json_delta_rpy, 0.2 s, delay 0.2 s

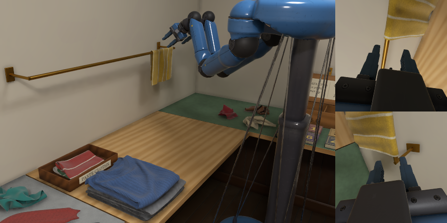R 663 -328 539, 78 0 -63, 63 0 78, 34. L 662 -147 540, 77 0 -64, -64 1 -77, 43. Base. Camera -333 1453 769, 49 -80 -33, -85 -53 2

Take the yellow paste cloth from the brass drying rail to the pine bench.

{"right": {"position": {"x": 15.7, "y": -3.0, "z": -8.9}, "rotation": {"roll": -0.2, "pitch": 1.5, "yaw": -0.4}}, "left": {"position": {"x": 16.5, "y": -3.2, "z": -7.9}, "rotation": {"roll": 0.0, "pitch": 1.5, "yaw": 0.1}, "grip": 0.36}}
